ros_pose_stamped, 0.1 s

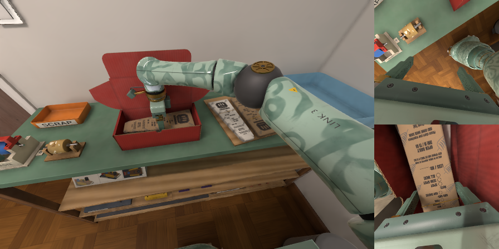R 580 27 68, 0 0 -100, 100 3 0, 90. L 406 367 230, 4 -9 -100, -70 -71 3, 110. Base. Head -10 46. Camera 182 -13 449, 69 -12 -72, -17 -99 0
right_pose: {position: {x: 0.5803, y: 0.0272, z: 0.0676}, orientation: {x: 0.696, y: 0.718, z: 0.002, w: 0.001}}
right_gripper: {position: 0.0896}
left_pose: {position: {x: 0.4062, y: 0.3669, z: 0.2296}, orientation: {x: 0.924, y: -0.379, z: 0.034, w: 0.033}}
left_gripper: {position: 0.1100}
base: {forward: 0.0000, left: 0.0000, turn_left: 0.000}
head: {pan: -0.168, tilt: 0.801}

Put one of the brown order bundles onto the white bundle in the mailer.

right_pose: {position: {x: 0.5808, y: 0.0269, z: 0.0417}, orientation: {x: 0.696, y: 0.718, z: 0.003, w: 0.002}}
right_gripper: {position: 0.0796}
left_pose: {position: {x: 0.4059, y: 0.3670, z: 0.2296}, orientation: {x: 0.924, y: -0.379, z: 0.035, w: 0.033}}
base: {forward: -0.0002, left: 0.0002, turn_left: 0.000}
